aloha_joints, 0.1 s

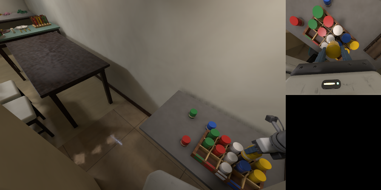R joints 32 7 133 13 36 -69, 387 -170 222, 13 7 -99, 45 -89 0, 47. Torso joints 539. Base. Camera -3 185 773, 64 30 -71, 42 -91 0
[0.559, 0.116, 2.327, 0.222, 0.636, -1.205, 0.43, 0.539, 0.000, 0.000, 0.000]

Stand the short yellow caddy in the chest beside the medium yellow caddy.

[0.707, 0.118, 2.371, 0.234, 0.613, -1.367, 0.37, 0.539, 0.000, 0.000, 0.000]
